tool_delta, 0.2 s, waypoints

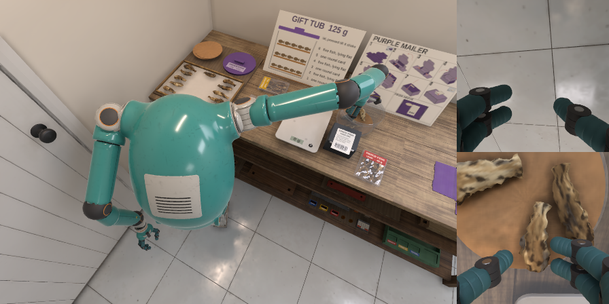R 544 878 718, -10 99 -4, -34 -7 -94, 35, tips 0 -28 145, 12 24 147, -12 24 146. L -455 1337 222, 10 95 -31, 64 17 75, 39, tips 0 29 146, 12 -28 146, -12 -28 146. Base. Camera 1678, -2 86 51, 100 3 0

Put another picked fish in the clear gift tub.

R499503461500500500499t500501500i500499500m500500500 L500500500500500500501t500500500i500500500m500500500 B500500500
